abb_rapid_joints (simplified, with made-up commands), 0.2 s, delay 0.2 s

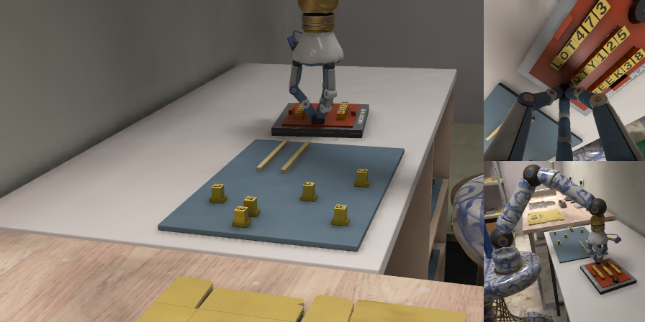R joints -11 32 -44 98 26 60 122, 496 -171 47, 1 0 -100, -96 -28 -1, 5, tips 0 -12 147, 8 6 146, -8 5 146. Torso joints 462. Base. Camera 164 1185 395, 32 -90 -31, -94 -33 -3
MoveAbsJ [-11.1,32.5,-44.2,98.3,26.0,59.6,122.0], v10, fine, tool0;
g_MoveTo 5.2;
Set_thumb [0.0,-12.1,146.8];
Set_index [8.4,5.6,146.3];
Set_middle [-8.3,4.9,146.3];
Set_torso [461.9];
Set_base [0.0,0.0,0.0];

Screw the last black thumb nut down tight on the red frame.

MoveAbsJ [-16.3,36.3,-52.2,98.7,32.4,61.3,149.5], v200, fine, tool0;
g_MoveTo 15.9;
Set_thumb [0.0,-11.9,147.0];
Set_index [11.5,14.3,148.9];
Set_middle [-16.2,6.2,148.4];
Set_base [-0.1,0.1,0.0];
